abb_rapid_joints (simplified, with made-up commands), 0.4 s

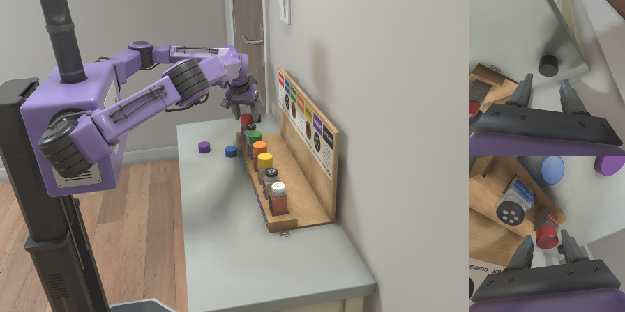R joints 111 -12 68 63 -43 -66 26, 518 201 109, 17 31 -93, -87 49 1, 54. L joints 91 74 83 86 -49 -71 -24, 579 397 60, 34 -39 -86, 76 66 0, 54. Torso joints 762. Base. Camera 341 -1088 660, 9 88 -47, 99 -13 -7
T_ROB_R: MoveAbsJ [111.0,-12.0,67.8,63.2,-43.4,-66.4,26.0], v10, fine, tool0;
T_ROB_R: g_MoveTo 54.0;
T_ROB_L: MoveAbsJ [91.5,74.3,82.7,86.4,-48.9,-70.8,-24.1], v10, fine, tool0;
T_ROB_L: g_MoveTo 53.8;
Set_torso [762.4];
Set_base [0.0,0.0,0.0];

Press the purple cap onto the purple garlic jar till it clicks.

T_ROB_R: MoveAbsJ [115.7,-10.7,71.5,65.9,-38.7,-72.6,26.9], v150, fine, tool0;
T_ROB_L: MoveAbsJ [91.4,74.3,82.6,86.3,-49.0,-70.6,-24.2], v10, fine, tool0;
Set_torso [763.4];
